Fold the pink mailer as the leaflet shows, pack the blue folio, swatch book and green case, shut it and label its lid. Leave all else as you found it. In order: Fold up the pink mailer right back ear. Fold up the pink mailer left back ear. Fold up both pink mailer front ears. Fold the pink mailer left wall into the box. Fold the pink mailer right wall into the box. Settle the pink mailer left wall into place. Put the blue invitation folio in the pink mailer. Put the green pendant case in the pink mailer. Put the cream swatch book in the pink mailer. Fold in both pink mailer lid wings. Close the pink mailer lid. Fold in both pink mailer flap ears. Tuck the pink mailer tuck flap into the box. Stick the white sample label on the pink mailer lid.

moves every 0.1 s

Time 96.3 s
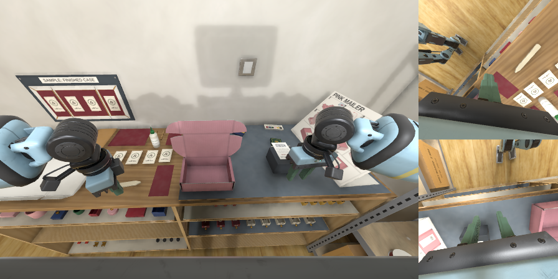C541 R572604314500600500401500487036e633558267 L429603302500600500450500587000e363544264 E500541

B492472539
B492470542
B491467546
B491466548
B490464550
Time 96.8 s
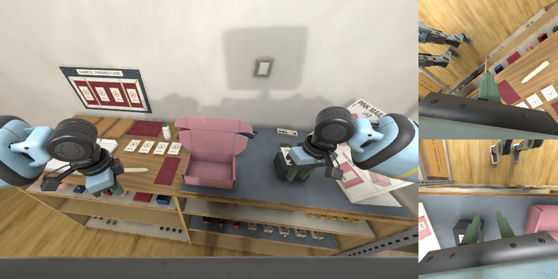C541 R572604314500600500401500487036e634558269 L429603302500600500450500587000e364544261 E500541

B490463552
B490462554
B490461554
B489460555
B489460556
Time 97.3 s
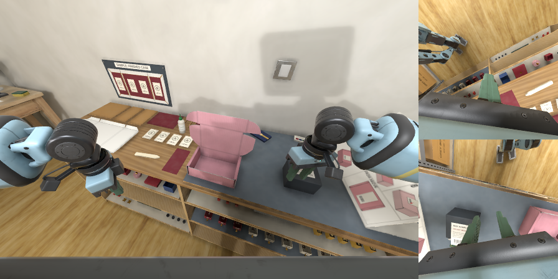C541 R572604314500600500401500487036e633558267 L429603302500600500450500587000e363544264 E500541

B489460556
B490459556
B490460555
B490461554
B490462553
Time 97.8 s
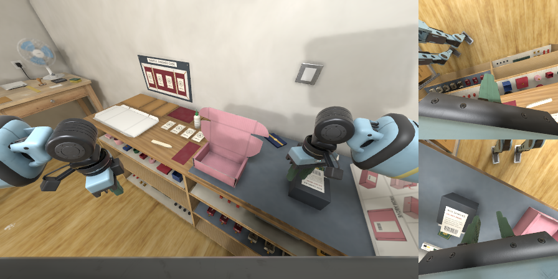C541 R572604314500600500401500487036e632558267 L429603302500600500450500587000e363544264 E500541

B490463552
B490465549
B491467546
B491469544
B492471541
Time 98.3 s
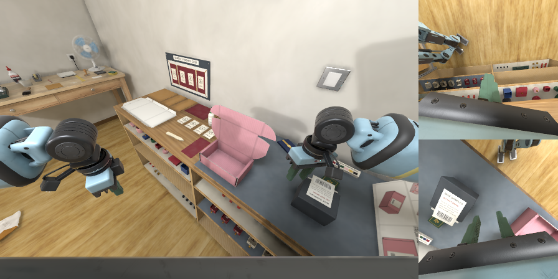C541 R572604314500600500401500487036e632558267 L429603302500600500450500587000e363544264 E500541

B492473538
B493475534
B494478531
B495481527
B495484522
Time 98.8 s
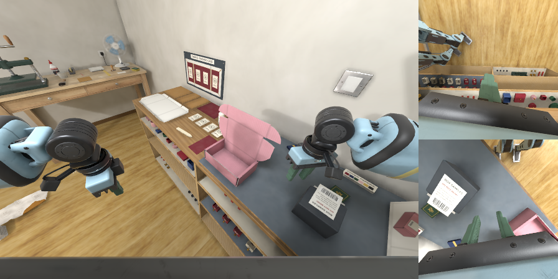C541 R572604314500600500401500487036e632558267 L429603302500600500450500587000e363544264 E500541

B496487518
B497491514
B498494509
B499497504
hold
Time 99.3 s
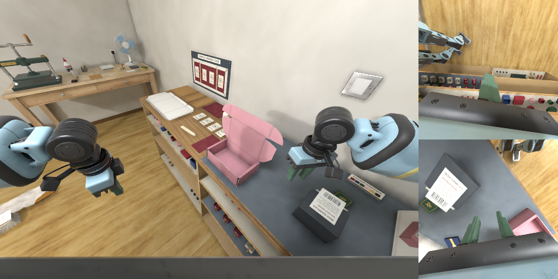C541 R572604314500600500401500487036e632558267 L429603302500600500450500587000e363544264 E500541

hold
R516506513504500500540
R533511526508501501540
R541514531509501502540
R541513532509501501540
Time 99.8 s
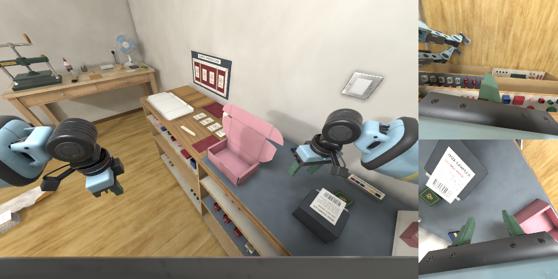C541 R583608323499600509401500488067e636558261 L429603302500600500450500587000e363544264 E500541

R540513532510501501500
R540513532510501501500
R540513531510501501500
R540513531510501501500
R539513532510501500500
